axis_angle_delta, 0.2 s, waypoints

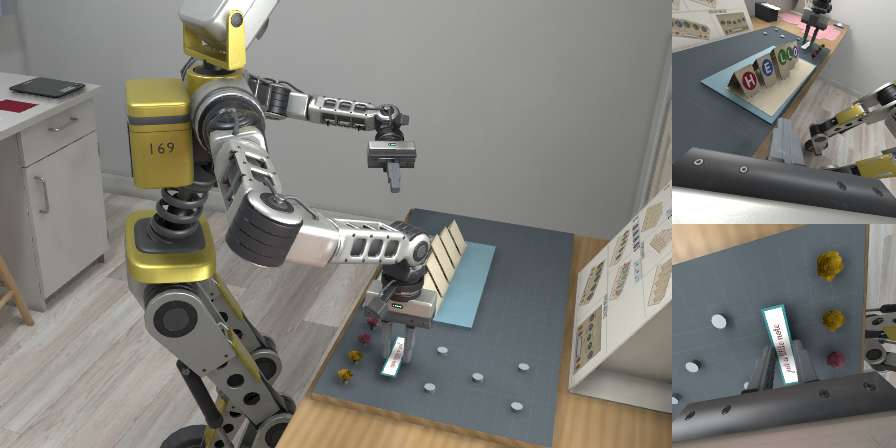R 286 -410 38, 0 0 -100, -84 54 0, 25. L 457 116 108, -16 -87 -47, -98 18 0, 0. Base. Camera -120 -1441 817, 24 86 -44, 97 -26 3

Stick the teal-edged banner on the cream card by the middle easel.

right position: 0.0 0.9 2.3; gripper: 2.1
left position: 0.0 0.0 0.0
base: 0.0 0.0 0.0
